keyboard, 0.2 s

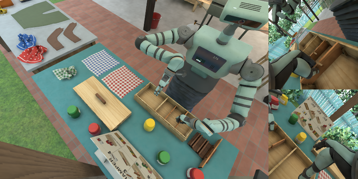R 219 666 450, 0 100 0, -68 0 -73, 81, tips 13 -10 103, 18 89 104, 3 90 105. L 362 800 288, -5 100 6, 71 7 -70, 0, tips 13 -32 103, 18 -44 105, 4 -44 105. Base. Camera 1646, 6 83 55, 100 -7 0

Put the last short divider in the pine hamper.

L> a1 f4
